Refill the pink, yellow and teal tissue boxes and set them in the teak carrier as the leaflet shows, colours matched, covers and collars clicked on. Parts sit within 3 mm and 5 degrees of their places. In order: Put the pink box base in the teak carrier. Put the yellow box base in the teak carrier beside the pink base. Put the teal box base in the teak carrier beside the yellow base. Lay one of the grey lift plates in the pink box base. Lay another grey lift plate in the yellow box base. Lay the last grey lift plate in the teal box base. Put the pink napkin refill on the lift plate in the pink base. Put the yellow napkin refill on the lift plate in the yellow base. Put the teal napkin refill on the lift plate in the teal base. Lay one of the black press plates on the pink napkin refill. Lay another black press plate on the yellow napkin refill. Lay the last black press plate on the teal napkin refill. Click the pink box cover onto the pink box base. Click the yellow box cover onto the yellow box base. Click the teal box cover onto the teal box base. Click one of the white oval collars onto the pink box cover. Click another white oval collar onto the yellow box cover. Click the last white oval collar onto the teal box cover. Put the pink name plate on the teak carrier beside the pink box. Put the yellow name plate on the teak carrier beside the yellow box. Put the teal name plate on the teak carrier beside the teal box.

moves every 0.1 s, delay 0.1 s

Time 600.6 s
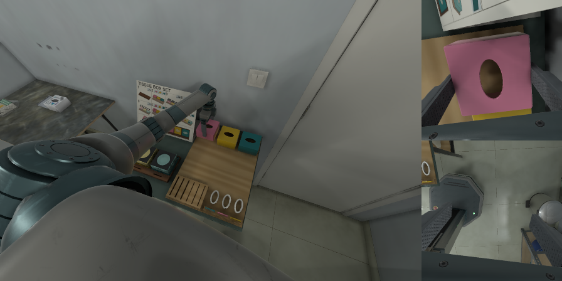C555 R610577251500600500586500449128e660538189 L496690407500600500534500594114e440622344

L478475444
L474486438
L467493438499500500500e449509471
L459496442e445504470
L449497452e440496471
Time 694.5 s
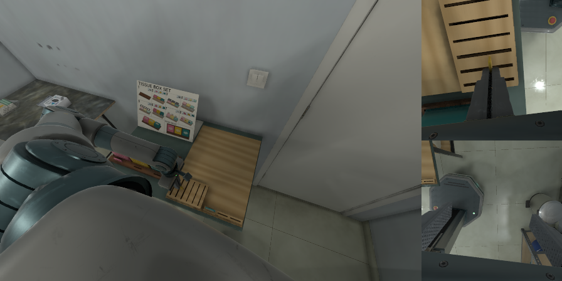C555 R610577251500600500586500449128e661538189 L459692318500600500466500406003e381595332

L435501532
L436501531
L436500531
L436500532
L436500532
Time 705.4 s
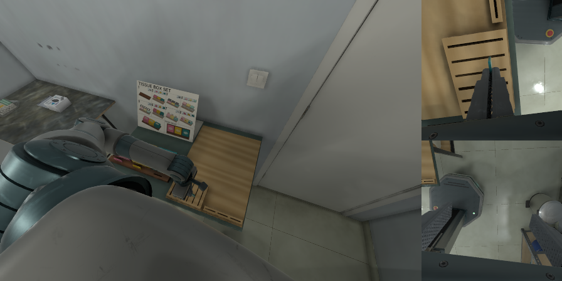C555 R610577251500600500586500449128e661538189 L474692309500600500466500406003e394609334

L441502536
L441502536
L441501536
L441502536
L443504535
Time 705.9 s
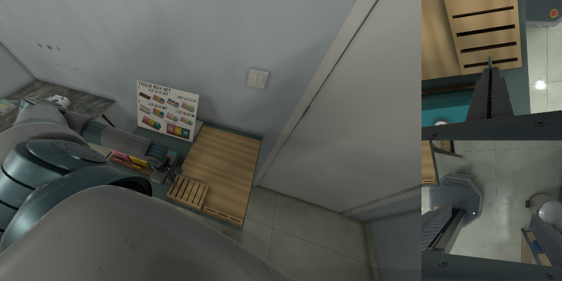C555 R610577251500600500586500449128e661538189 L450693324500600500466500406003e375586330

L446506533
L457510526
L469511518
L484509509
L492505504
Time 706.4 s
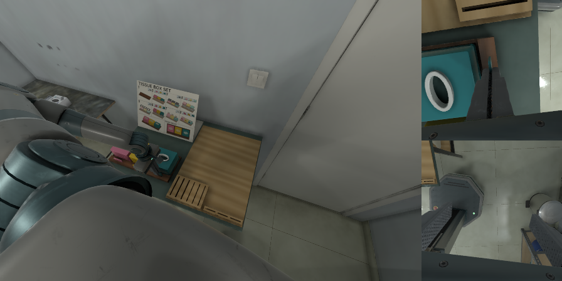C555 R610577251500600500586500449128e661538190 L431696336501600500466500406003e367572327

hold
hold
L500499499
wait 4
L501499499
L502499499
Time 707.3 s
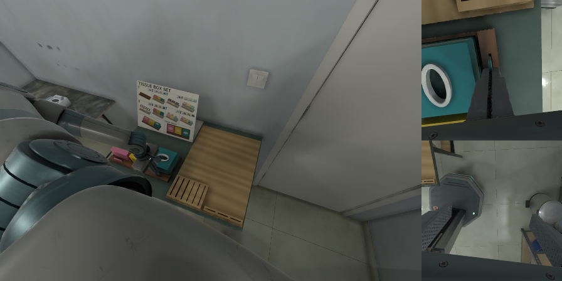C555 R610577251500600500586500449128e661538190 L429697338500600500466500406003e367572326

hold
hold
L500499499
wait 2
L499500499
L499503499
L498505499
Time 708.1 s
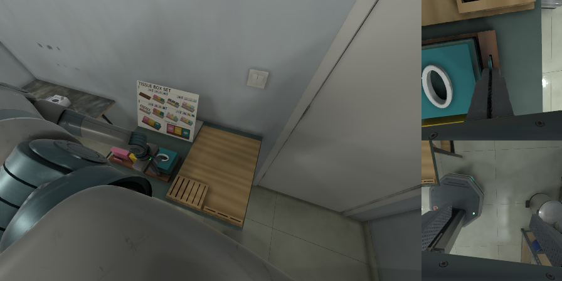C555 R610577251500600500586500449128e661538190 L429697337500600500466500406003e367572327

L499506499
L499506499
L500507499
L500507498
L500507498
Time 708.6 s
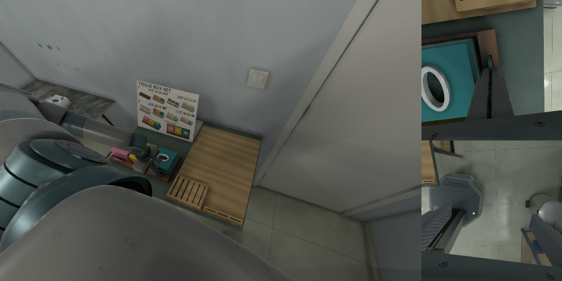C555 R610577251500600500586500449128e661538190 L429700338501600500466500406003e368574327

L500507499
L500507499
L500506499
hold
hold
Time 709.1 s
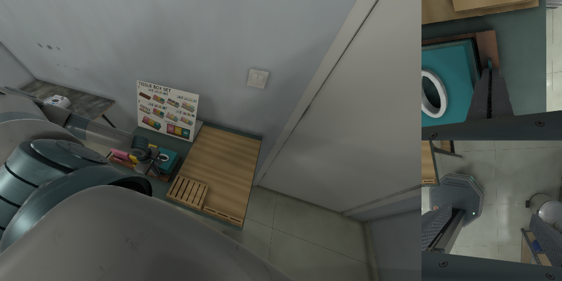C555 R610577251500600500586500449128e661538190 L429703337500600500466500406003e369576327

hold
L499500499500500500513
hold
hold
L500499499
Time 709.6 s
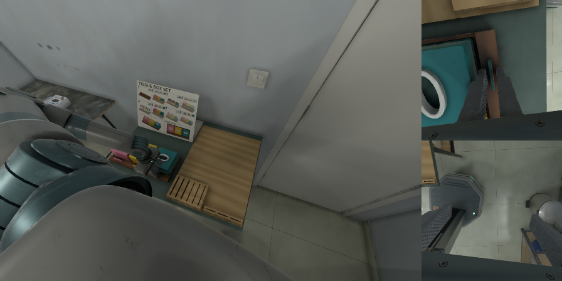C555 R610577251500600500586500449128e661538190 L429704337500600500466500406016e369577327

L500498499
L500491499
L500482500
L500470500
L500459500
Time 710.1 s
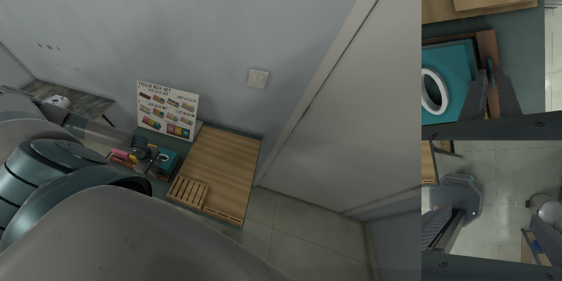C555 R610577251500600500586500449128e661538189 L429701337500600500466500406016e368575327

L501450502
L503444506500500500540
L504441511500500501540
L506439515500500500540
L506446515500500500524
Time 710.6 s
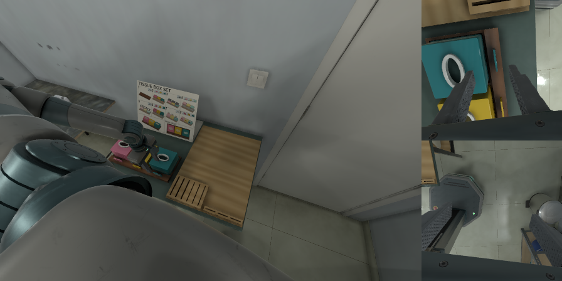C555 R610577251500600500586500449128e661538190 L430680340500600500466500406069e364562325

L505457513
L503473508
hold
hold
hold
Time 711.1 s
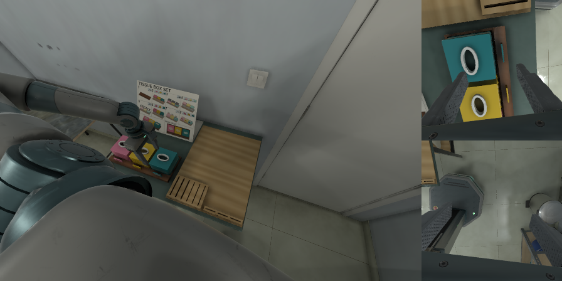C555 R610577251500600500586500449128e661538190 L431666344500600500466500406080e362554323

L500499499
hold
hold
L500499499
hold
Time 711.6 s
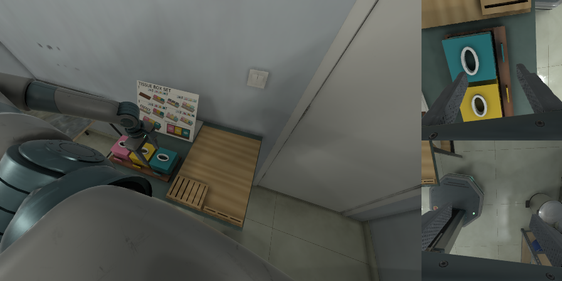C555 R610577251500600500586500449128e661538190 L431666344500600500466500406080e362554323

hold
hold
hold
hold
hold
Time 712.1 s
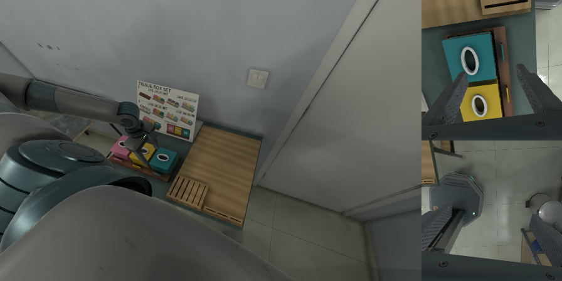C555 R610577251500600500586500449128e661538190 L431666344500600500466500406080e362554323

done
